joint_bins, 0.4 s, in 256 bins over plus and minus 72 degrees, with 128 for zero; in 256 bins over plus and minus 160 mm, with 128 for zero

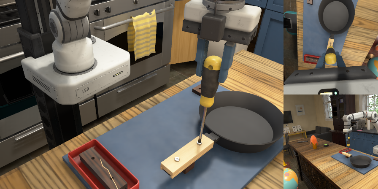R joints 9 34 59 0 86 -111, 680 -97 244, 1 -1 -100, 98 21 1, 31. Torso joints 487. Camera 896 -503 508, -57 59 -58, 72 70 0

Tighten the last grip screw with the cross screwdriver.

128 129 127 128 129 210 51 128
